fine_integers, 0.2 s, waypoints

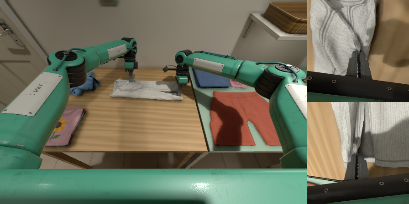R 618 -154 27, -34 1 -94, 94 -1 -34, 3. L 730 139 34, -34 1 -94, 94 1 -34, 3. Base. Head 0 53. Camera 132 0 592, 60 0 -80, 0 -100 0
61780,-15356,2707,-20391,-20205,3467,283,72955,13876,3409,-20232,-20306,3447,323,0,0,0,-13,9213

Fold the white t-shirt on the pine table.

61897,-15411,2442,-20364,-20160,3589,169,73316,13877,2881,-20227,-20306,3376,146,-16,10,-3,-33,9215
